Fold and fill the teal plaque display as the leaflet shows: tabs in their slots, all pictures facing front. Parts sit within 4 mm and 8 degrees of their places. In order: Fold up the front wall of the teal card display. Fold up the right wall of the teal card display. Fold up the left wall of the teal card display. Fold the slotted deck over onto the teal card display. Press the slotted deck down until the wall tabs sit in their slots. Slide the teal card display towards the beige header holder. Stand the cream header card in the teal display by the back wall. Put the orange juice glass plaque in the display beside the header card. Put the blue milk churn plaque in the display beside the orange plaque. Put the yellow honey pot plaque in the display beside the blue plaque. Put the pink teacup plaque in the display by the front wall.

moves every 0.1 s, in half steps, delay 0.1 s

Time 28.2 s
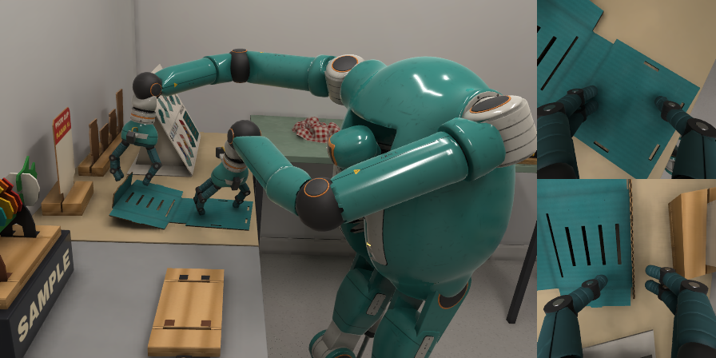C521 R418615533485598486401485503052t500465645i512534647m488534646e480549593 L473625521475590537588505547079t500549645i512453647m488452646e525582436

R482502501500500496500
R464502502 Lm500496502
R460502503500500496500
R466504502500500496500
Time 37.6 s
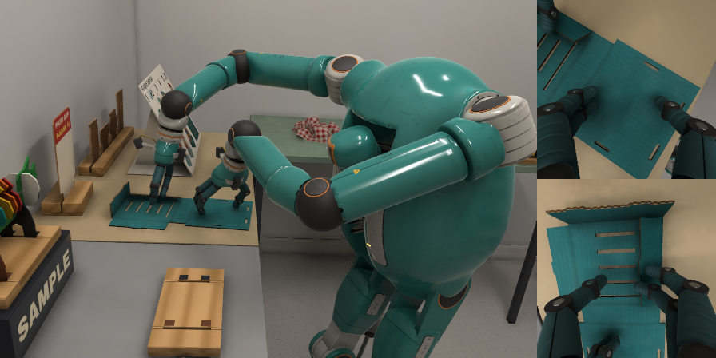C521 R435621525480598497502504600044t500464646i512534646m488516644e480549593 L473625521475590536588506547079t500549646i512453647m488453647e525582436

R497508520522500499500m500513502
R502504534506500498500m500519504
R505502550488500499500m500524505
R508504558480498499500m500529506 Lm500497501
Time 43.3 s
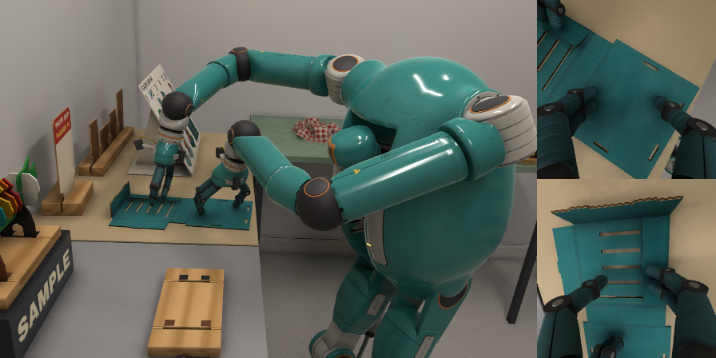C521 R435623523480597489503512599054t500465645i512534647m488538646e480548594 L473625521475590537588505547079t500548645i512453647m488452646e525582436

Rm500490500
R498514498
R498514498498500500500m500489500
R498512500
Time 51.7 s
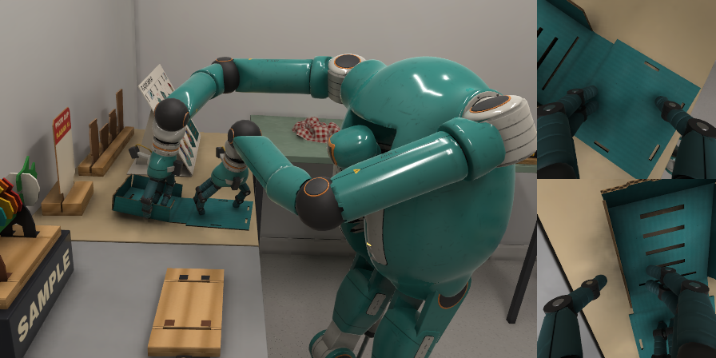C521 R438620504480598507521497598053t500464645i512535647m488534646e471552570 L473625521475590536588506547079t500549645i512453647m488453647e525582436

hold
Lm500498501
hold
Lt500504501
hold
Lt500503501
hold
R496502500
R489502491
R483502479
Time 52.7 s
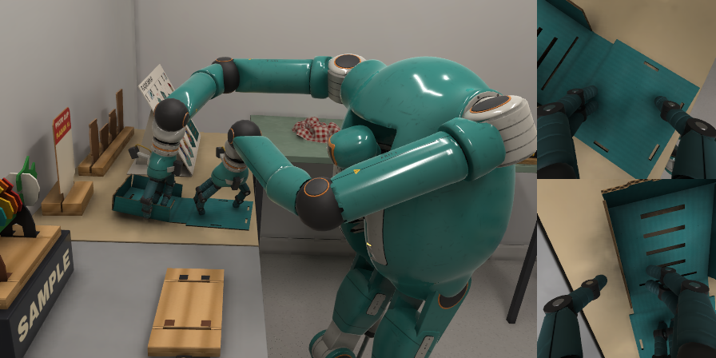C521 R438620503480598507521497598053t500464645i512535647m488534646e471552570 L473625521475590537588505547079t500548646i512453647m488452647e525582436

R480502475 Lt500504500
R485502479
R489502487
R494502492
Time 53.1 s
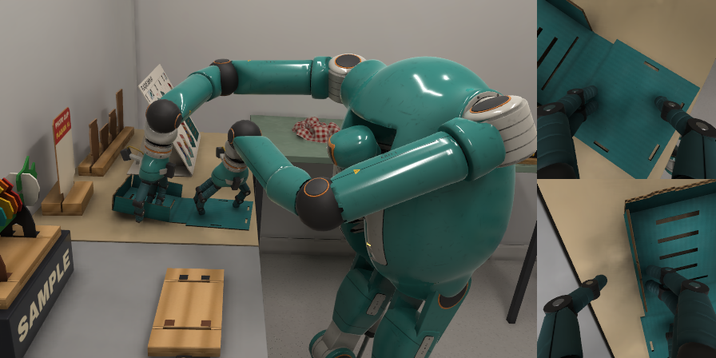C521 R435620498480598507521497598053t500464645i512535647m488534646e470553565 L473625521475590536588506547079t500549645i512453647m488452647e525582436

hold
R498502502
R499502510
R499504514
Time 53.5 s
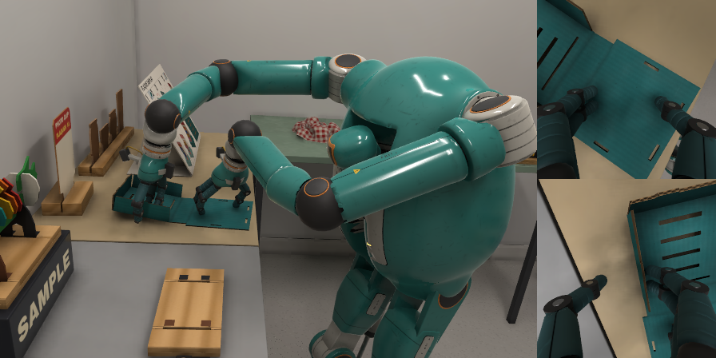C521 R435620498480598507521497598053t500464645i512535647m488534646e470553564 L473625521475590536588506547079t500549645i512453647m488452647e525582436

R497504510
hold
hold
R498502502 Lt500503501
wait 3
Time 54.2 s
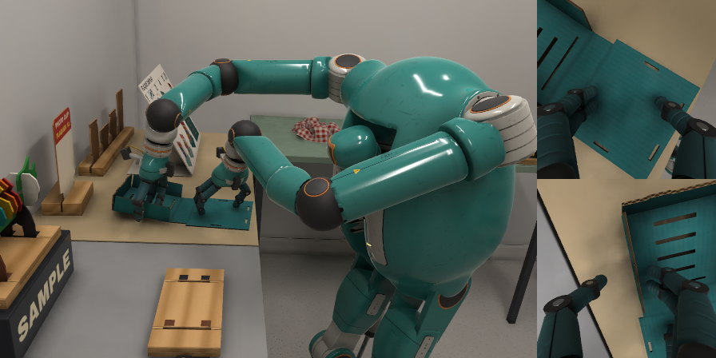C521 R435620500480598507521497598053t500464645i512535647m488534646e470553566 L473625521475590536588506547079t500548645i512453647m488452646e525582436

R498504496
R497502492
R497502490
R498502494
hold
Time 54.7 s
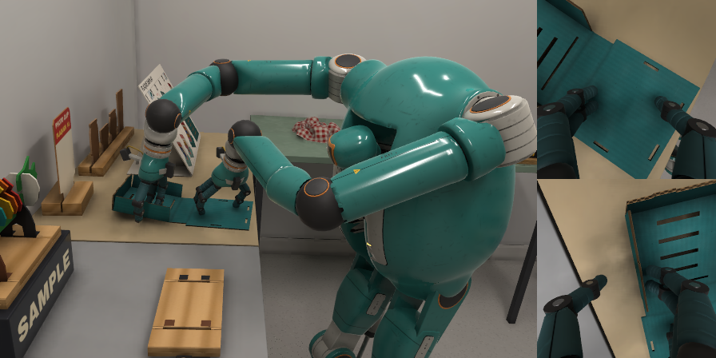C521 R435620498480598507521497598053t500464645i512535647m488534646e470553564 L473625521475590536588506547079t500548645i512453647m488452646e525582436

Lt500504502
R497502508
R497502516
Lt500504501m500499500
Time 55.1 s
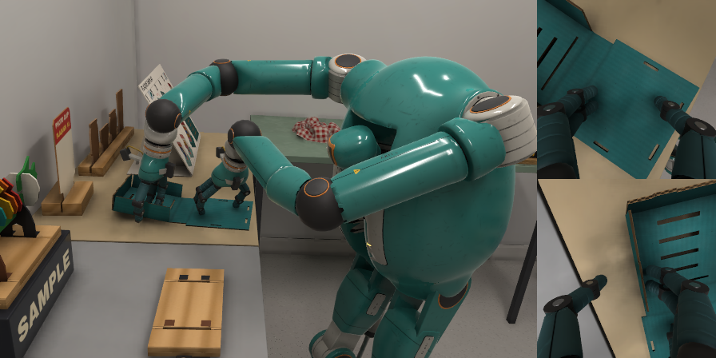C521 R435620499480598507521497598053t500464645i512535647m488534646e470553564 L473625521475590537588505547079t500548646i512453647m488452647e525582436

hold
Lt500504500
hold
Lt500504500m500499501
hold
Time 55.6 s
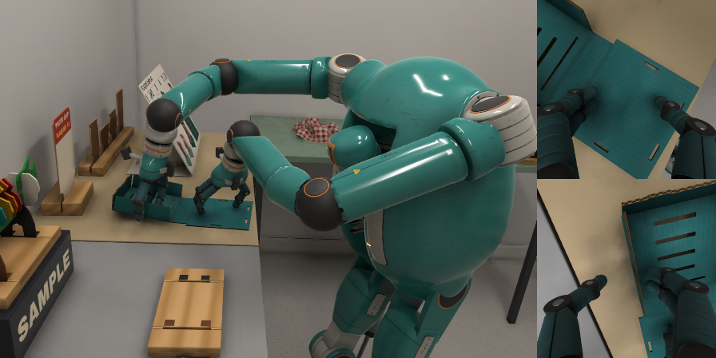C521 R435620500480598507521497598053t500464645i512535647m488534646e470553566 L473625521476590537588505547079t500549646i512453647m488452646e525582436

hold
R498504496
R495504490
R495502488 Lm500499502
R497502492
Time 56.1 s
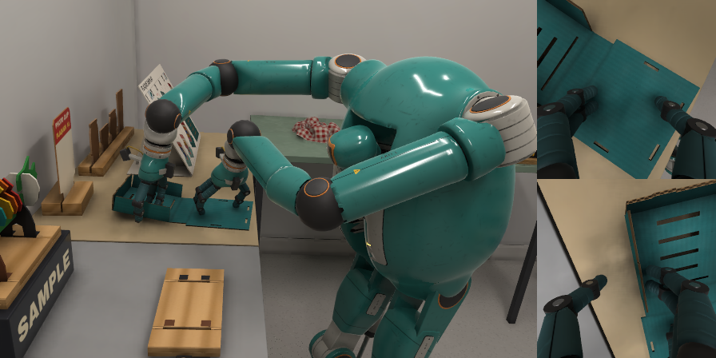C521 R435620498480598507521497598053t500464645i512535647m488534646e470553564 L473625521475590537588505547079t500549646i512453647m488452646e525582436

R498502496
hold
R496502506 Lt500504500
R497502510
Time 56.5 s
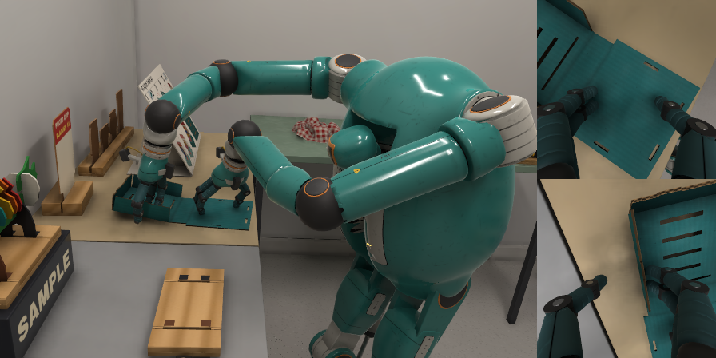C521 R435620497480598507521497598053t500464645i512535647m488534646e470553563 L473625521475590537588506547079t500549646i512453647m488452647e525582436

R497502512
R499502512
R499502510
hold
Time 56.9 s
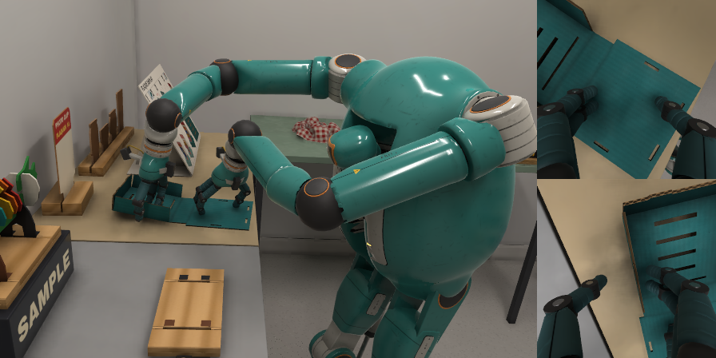C521 R435620500480598507521497598053t500464645i512535647m488534646e470553565 L473625521475590536588506547079t500549645i512453647m488453647e525582436

hold
Lt500503501
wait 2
R503502518
R510502535 Lm500499501
R513502543
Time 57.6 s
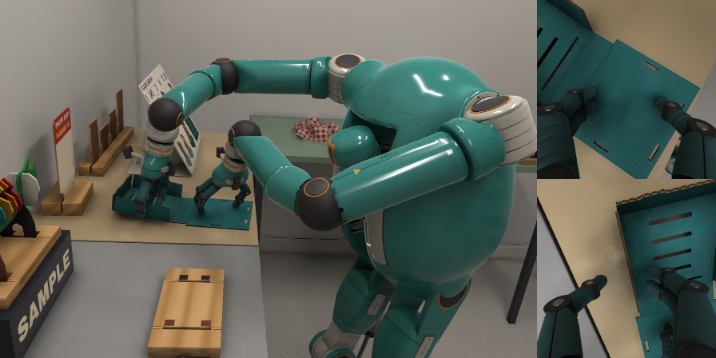C521 R436620502480598507521497598053t500464645i512535647m488534646e471552567 L473625521475590536588506547079t500549645i512453647m488452647e525582436

R511502539
R506502528
R501504514
R496504506
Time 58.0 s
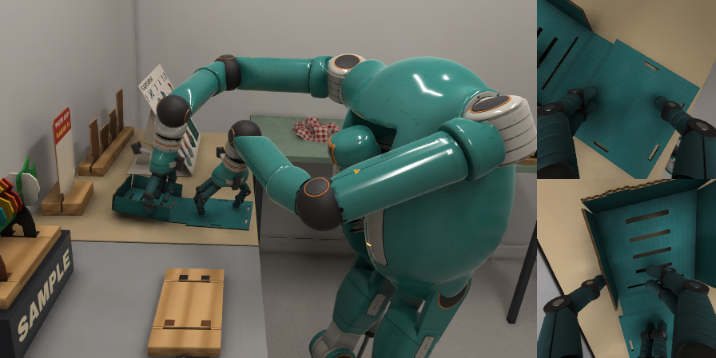C521 R438619509480598507521497598053t500464645i512535647m488534646e472551575 L473625521475590536588506547079t500548645i512453647m488452647e525582436

hold
R496502494
R497502486
hold
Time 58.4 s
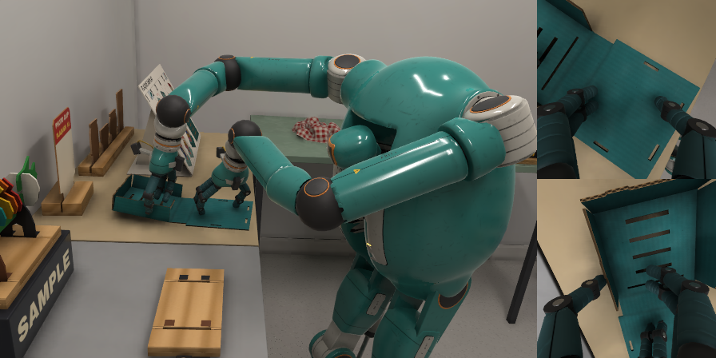C521 R438620508480598507521497598053t500464645i512535647m488534646e472551575 L473625521475590536588506547079t500548645i512453647m488452647e525582436

hold
Lt500503501m500499500
hold
hold
R491502487
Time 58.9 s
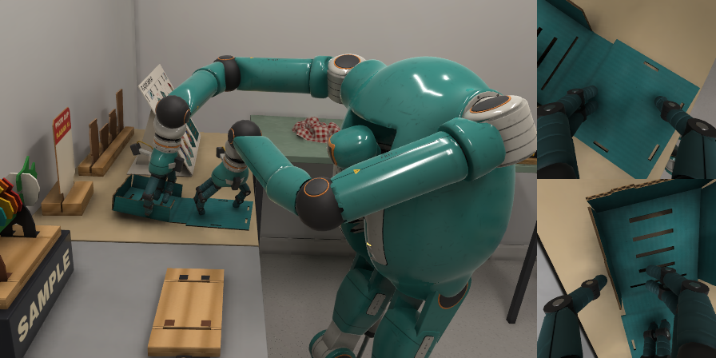C521 R438620508480598507521497598053t500464645i512535647m488534646e472552574 L473625521475590537588505547079t500548645i512453647m488452646e525582436

R486502471
R486504465 Lm500500501
R486504469 Lt500504501
R488502475 Lm500500502
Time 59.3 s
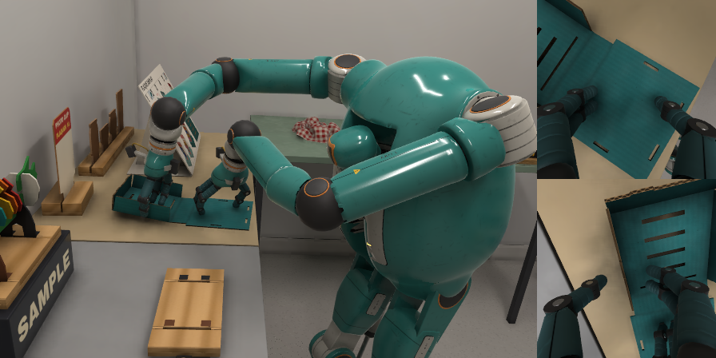C521 R436620502481598507521497598053t500464645i512535647m488534646e471552569 L473625521475590537588505547079t500548645i512453647m488452646e525582436

R491502481
R493502488
R496502494 Lt500504501
hold
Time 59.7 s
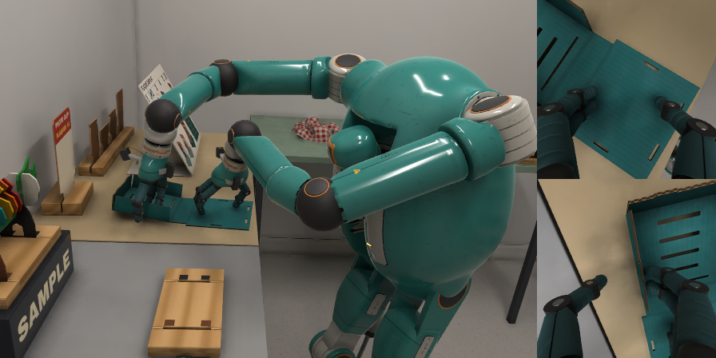C521 R435620498480598507521497598053t500464645i512535647m488534646e470553564 L473625521475590537588505547079t500548646i512453647m488452646e525582436

hold
R497502508
R497502516
R499502514
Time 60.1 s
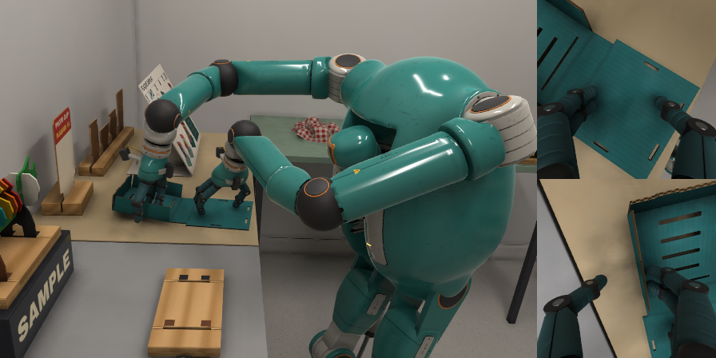C521 R435620498480598507521497598053t500464645i512535647m488534646e470553564 L473625521475590537588505547079t500548646i512453647m488452647e525582436

hold
hold
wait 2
R496504496
R497504490
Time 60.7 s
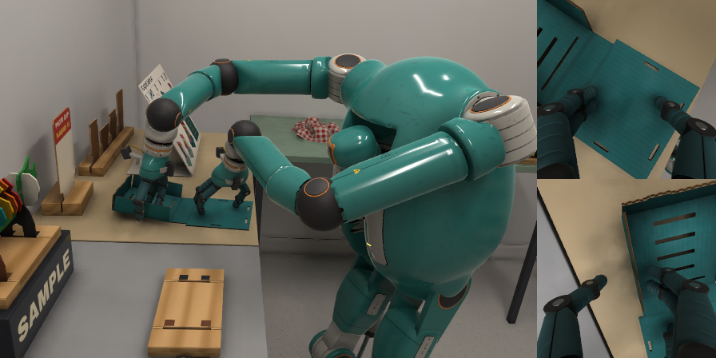C521 R435619500480598507521497598053t500464645i512535647m488534646e470553566 L473625521475590537588505547079t500548646i512453647m488452647e525582436

R497504488
R497504492
hold
R496502502
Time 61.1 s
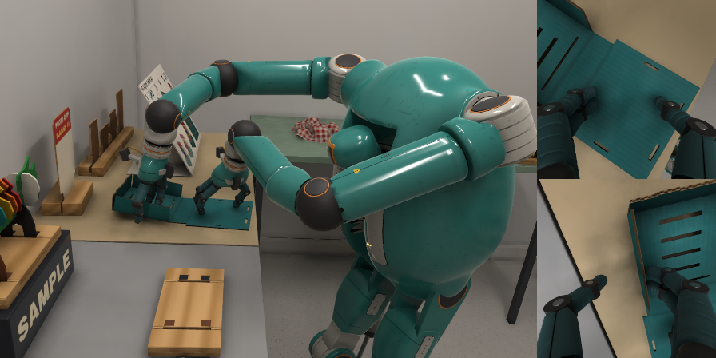C521 R435620497480598507521497598053t500464645i512535647m488534646e470553564 L473625521475590537588505547079t500549646i512453647m488452647e525582436

R497502510
R497500518
hold
R498502506
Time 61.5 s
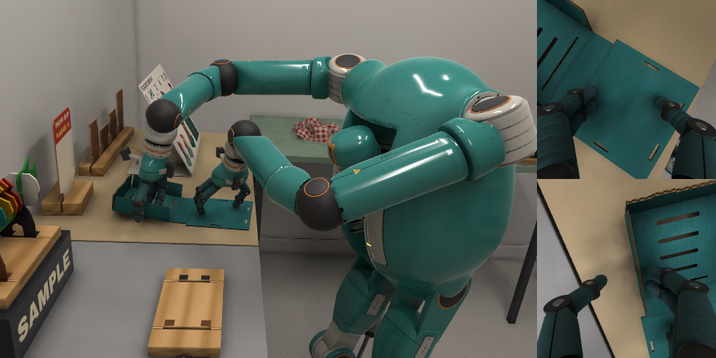C521 R435620499480598507521497598053t500464645i512535647m488534646e470553565 L473625521475590537588505547079t500549646i512453647m488452647e525582436

hold
hold
Lt500504500
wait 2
R500476504500496498500 L500528498t500493500i500508500m500508500
R503454508500490496500 L500520498t500489500i500512500m500512500
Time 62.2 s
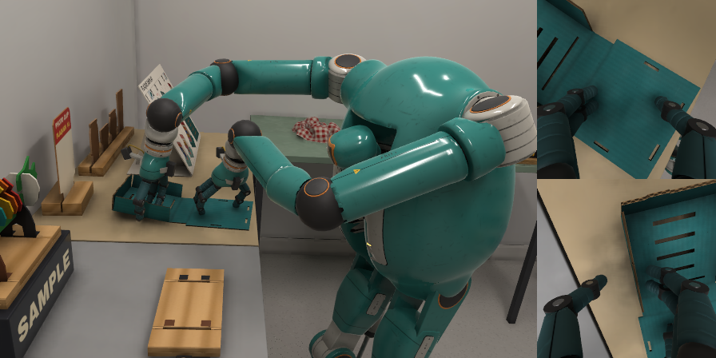C521 R435619500481598507521497598053t500464645i512535647m488534646e470553566 L473625521475590536588506547079t500549645i512453647m488452647e525582436

R499454514498482494500 L500512498t500489500i500512500
R495472518498476494500 L500502498t500488500i500505500
R489486521500472494500 L498496498t500499500m500501500
R487496523499468492500 L498492500t500489499i500511499m500509499
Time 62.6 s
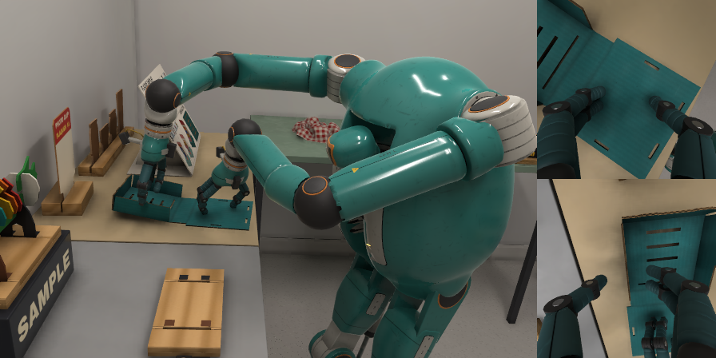C521 R435610503483598503506498600053t500464645i512535647m488534646e471548570 L473625521475590535588506547059t500539645i512464647m488461647e524581436

R486502525497464490500 L500488500t500478495i500520496m500517497
R486504527497464492500 L502488496t500469491i500525494m500524495
R486504527499464492500 L506480470498500504500t500500501i500497501m500502501
R486504525499464492500 L510472441496500506500t500515504i500486503m500491502
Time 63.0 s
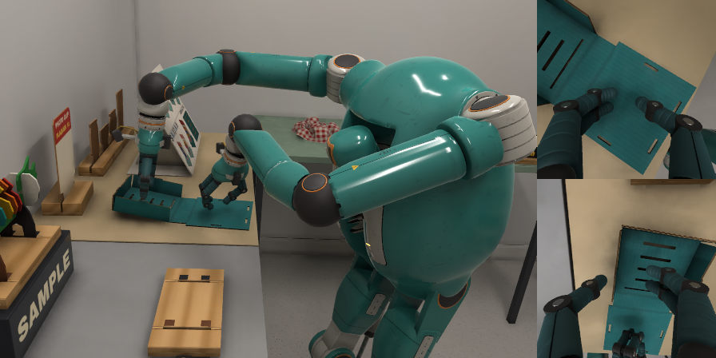C521 R432610508488599499483499598053t500464645i512535647m488534646e472547575 L473622520474590535588507548027t500521642i512480644m488475644e524580435

R485504523499466492500 L515476423495500508500e514498431
R487504523497466492500 L519486417493500510500e521504426
R488504525497464492500 L517502427493500510500
R486500527499464492500 L512514443495500508500t500501500
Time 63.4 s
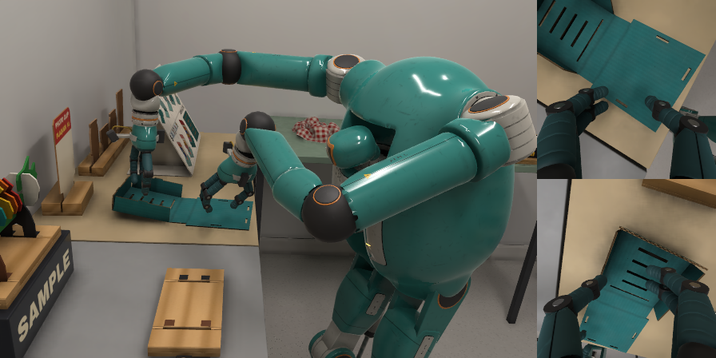C521 R429610513495600495454502589053t500464645i512535647m488534646e473547578 L476616503467589530587516547051t500535646i512467647m488466646e527579421

R486502525499464492500 L508516467
R486502525497464492500
R486502525497464492500
R488502525499464492500
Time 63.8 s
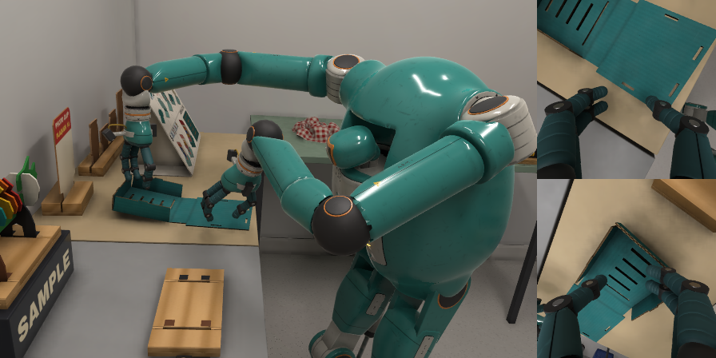C521 R426609519502600493432507573053t500464645i512535647m488534646e473548580 L478618497464589529586520547052t500535646i512466647m488466646e530580414

R487504523499464492500
R485502523500464494500
R486500525498464494500
R488500525497466492500
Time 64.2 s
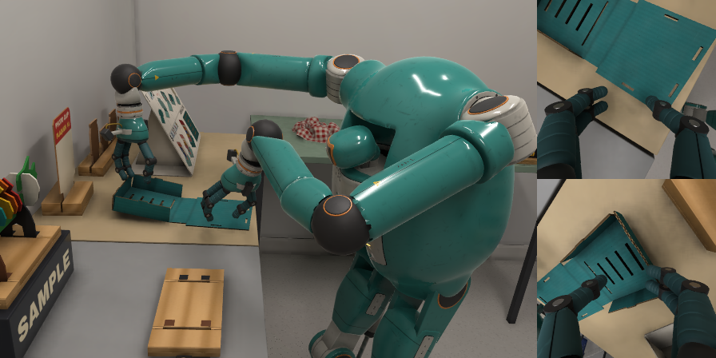C521 R423609524509599493415511552053t500464645i512535647m488534646e473548578 L478618497464589529586519547052t500535646i512466647m488466646e530580414

R488502525499466492500
R485502523499464492500
R485500523497464492500
R487500523498464494500
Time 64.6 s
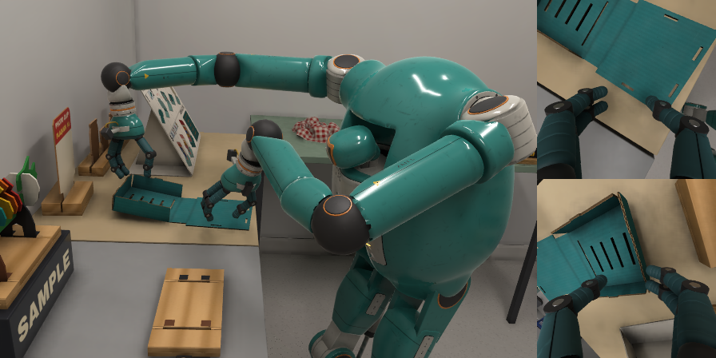C521 R420609529517599495406517528053t500464645i512535647m488534646e472549575 L478618497464589529586519547052t500535646i512466647m488466646e530580414

R488500525500464494500
R487500523499466492500
R491502513500480496500
hold
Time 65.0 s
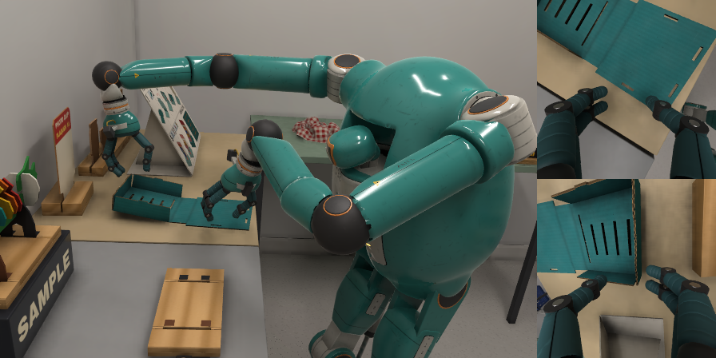C521 R417609534522597499403522504053t500464645i512535647m488534646e471549570 L478618497464589529586519547052t500535646i512466647m488466646e530580414

R500502502500498500500
hold
hold
hold
hold
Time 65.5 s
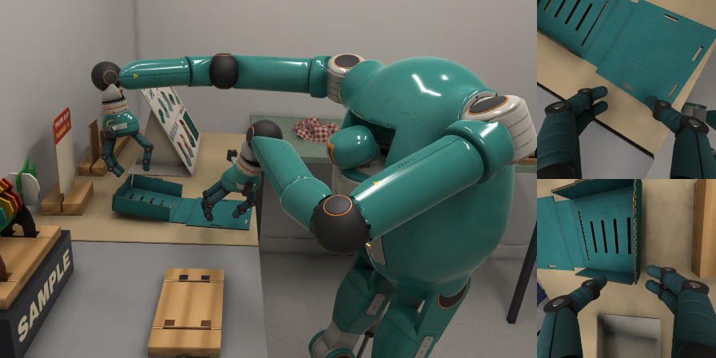C521 R417609535522598499403522502053t500464645i512535647m488534646e471549569 L478619497464589529586519547052t500535646i512466647m488466646e530580414

R502500500
R502498498
hold
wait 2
R502524498 L498508500
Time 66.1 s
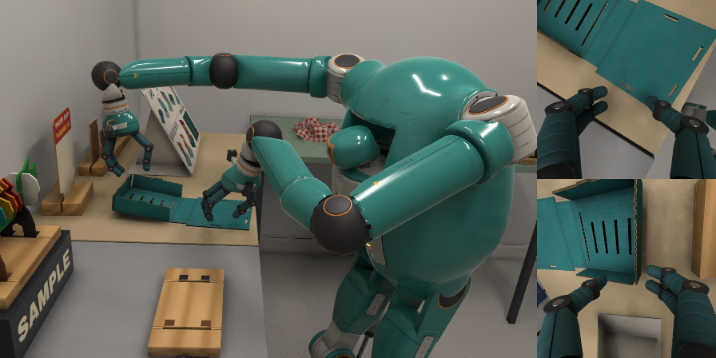C521 R417609534522598499402522502053t500464645i512535647m488534646e471549569 L478619497464589529586519547052t500535646i512466647m488466646e530580414

R502548498 L498516500502500502500
R500554500 L498520500
R500544500 L498518500502502500500
R500540500 L500512500
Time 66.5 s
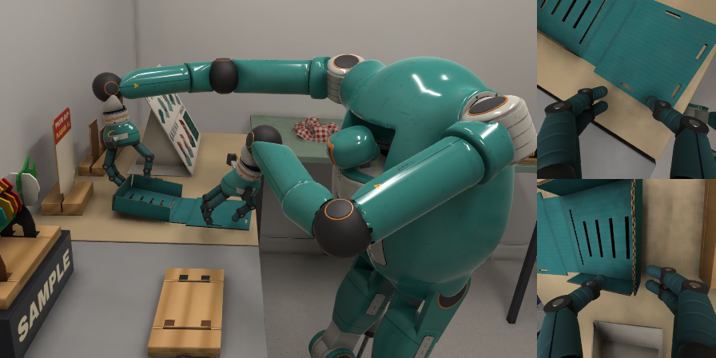C521 R417616534522597499403522502053t500464645i512535647m488534646e471553569 L477621497464588530586520547052t500535646i512466647m488466646e531582414

R502540500
R500524500
R500508500
hold
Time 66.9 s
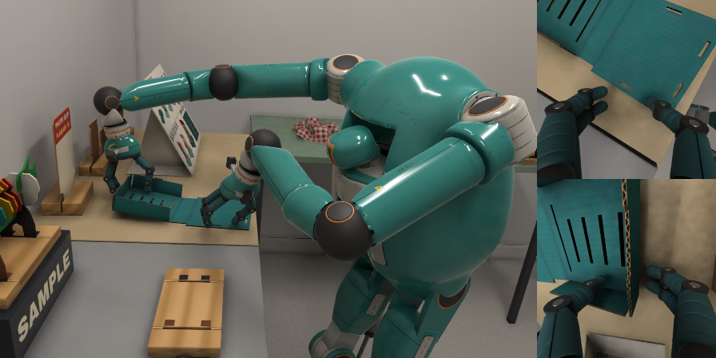C521 R417624534522597499403522502053t500464645i512535647m488534646e471557567 L477623497464588530587519546052t500535646i512466647m488466646e531583413

hold
L500502500
L500508500
L500514500
L500516500
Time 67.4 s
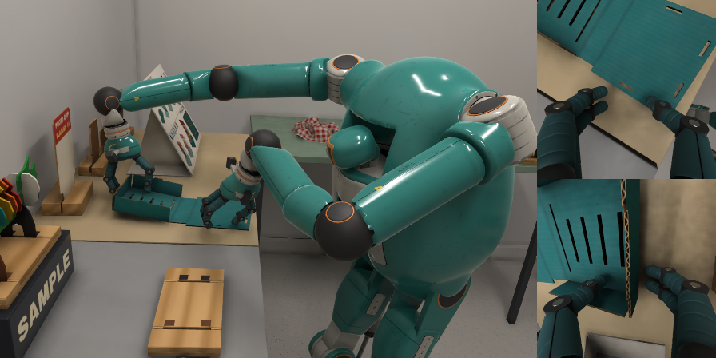C521 R417624534522598499403522502053t500464645i512535647m488534646e471557567 L477623497464588530587519546052t500535646i512466647m488466646e531583413

L500520500
R498502500502500500500 L498522498
L498522498t500503501
L496522496
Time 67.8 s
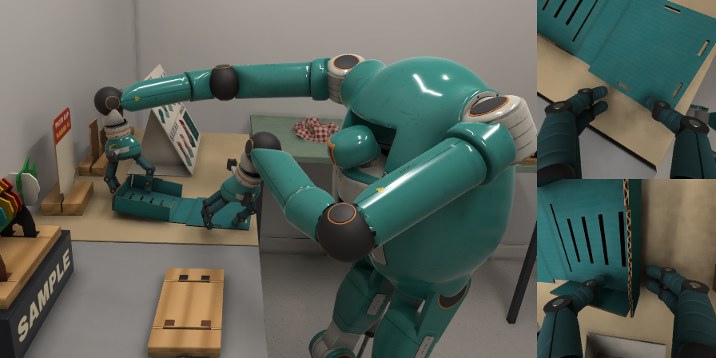C521 R418624534522598499403522503053t500464645i512535647m488534646e471557567 L478624497465588532587518546050t500533644i512466647m488466646e532583413

Lt500505502
hold
Lt500506503
R498500500
R504502500 L498524496
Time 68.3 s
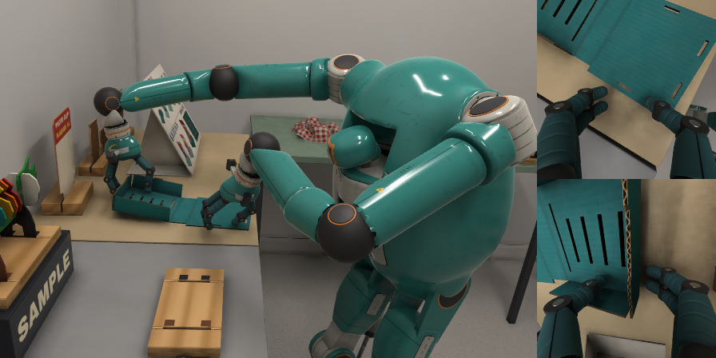C521 R418624534522598500403522503053t500464645i512535647m488534646e471557567 L477624497466588532587517546050t500533645i512466647m488466646e532583413

R512504499 L498526498t500507502
R516500501
R514494501 Lt500508502
R510482499 Lt500509503
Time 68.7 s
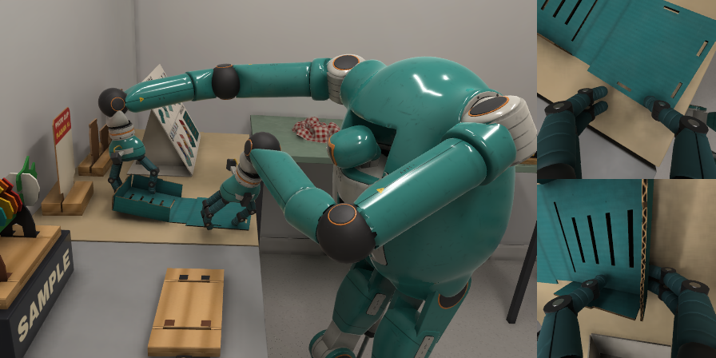C521 R421624534522598500402522503053t500464645i512535647m488534646e472557571 L478624497466588532587517546050t500533645i512466647m488466646e532583413

R508470499498500500500
R512458499498500502500 Lt500510503
R518454499500500502500 L496526498t500510502
R526448498500500502500e508464536 L496524498t500511502
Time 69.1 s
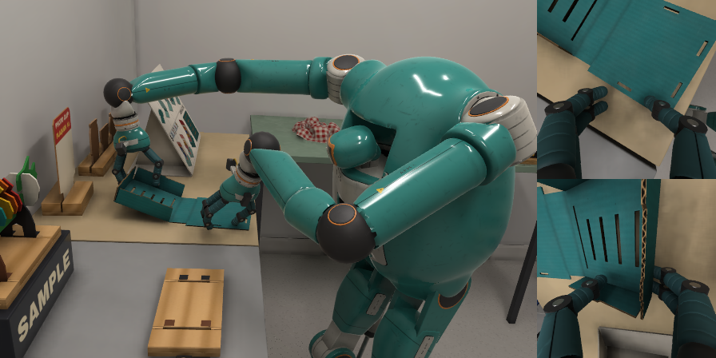C521 R424617534521598499402521502054t500464645i512535647m488535646e473553576 L477624497466588533587517546050t500533646i512466647m488466646e532583413

R530446498500500502500e512462537
R520466501
Ri500499500 Lt500510502
R498502500 L500526500t500510502
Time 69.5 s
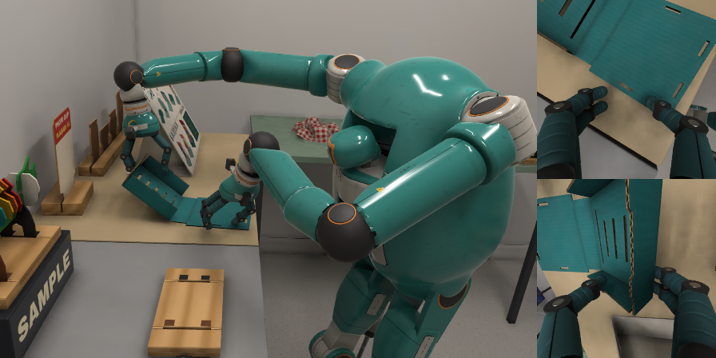C521 R429608534519598500402519503054t500464645i512535647m488535646e475547582 L477624497466588532587517546052t500535646i512466647m488466646e532583413

hold
hold
Lt500511501
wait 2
L500526500496498502500
R496500500 Lt500511502
hold
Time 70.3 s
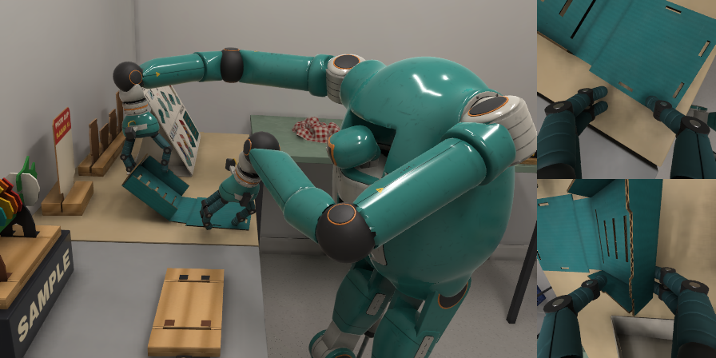C521 R429608534520598500402520503053t500464645i512534647m488535646e474547582 L477624497465588532587517546052t500535645i512466647m488466646e532583413

hold
Lt500510502
hold
R510490501500500502500t500492500i500509500m500508500
R530470500t500487500i500513500m500513500
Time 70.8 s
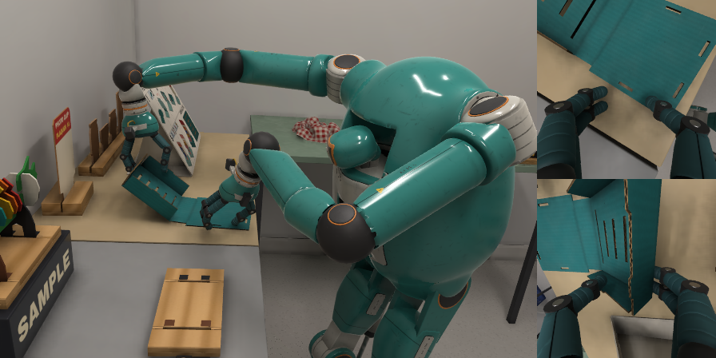C521 R429608534519598500402519503054t500464645i512535647m488535646e474547582 L477624497465588532587517546052t500535645i512466647m488466646e532583413

R548458499498500504500i500514500
R562458498498500506500i500508500
R568466500500500506500 Lt500509502
R572478497500500504500
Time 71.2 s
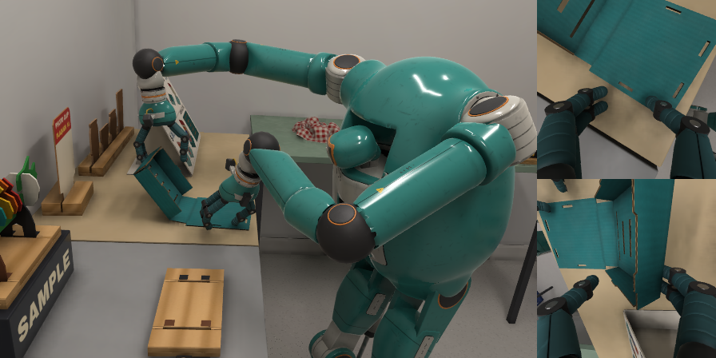C521 R441599533515599499401515502079t500452645i512548647m488548646e478542590 L477624497465588532587517546052t500535645i512466647m488466646e532583413

R572488497500500504500i500499500
R572496497500500504500
R570508498500500504500i500498500
R566518498500500504500 Lt500509502
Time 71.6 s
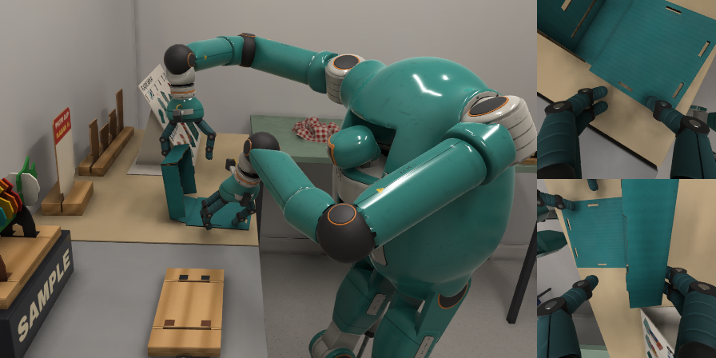C521 R457597533511599500401511503081t500451645i512549647m488549646e484538599 L477624497465588532587517546052t500535645i512466647m488466646e532583413

R560520498m500498500
R558514498498500500500i500497499
R554510499i500497500
R548510499500500500500i500497500m500498501
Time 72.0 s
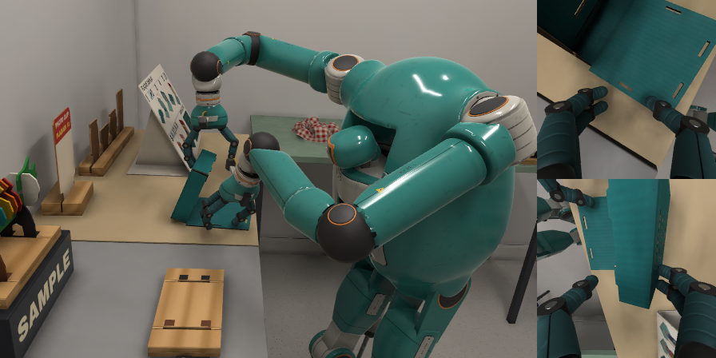C521 R470600533508600499400508503080t500451645i512548646m488548646e487537604 L477624497465588532587517546052t500535645i512466647m488466646e532583413

R538512500
R528512500 Lt500509502
R518510501
Lt500508502
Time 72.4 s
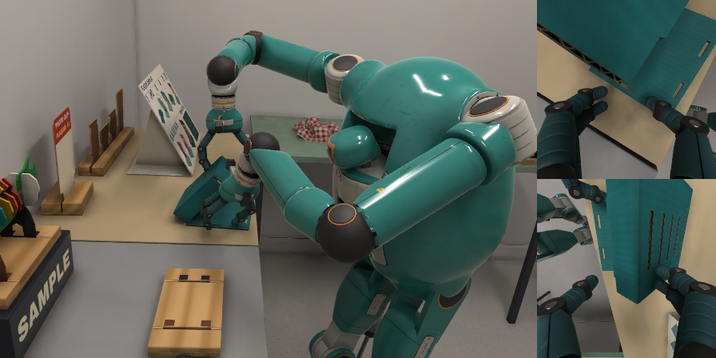C521 R478602532507600500400507503079t500451645i512547646m488547647e489537606 L477624497465588532587517546052t500535645i512466647m488466646e532583413

hold
R496504500m500499500
hold
R498506502t500508500m500501500
R502508502t500512500
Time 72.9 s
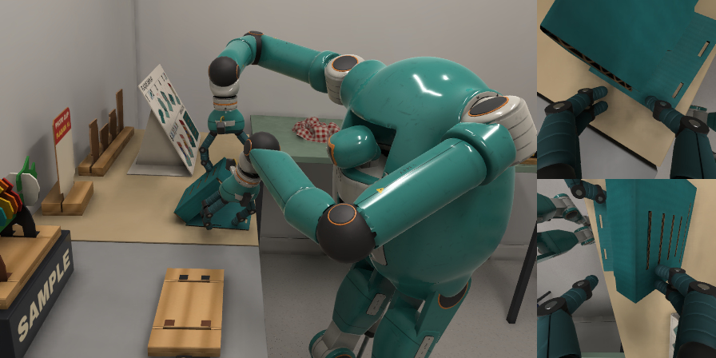C521 R479602532507600500400507503078t500451645i512546646m488547647e489537606 L477624497465588532587517546051t500534645i512466647m488466646e532583413

R504510500t500499500i500499500m500499500
R504512500t500501500i500495500m500495500
R504512500
R502512502t500505500i500493501m500493500
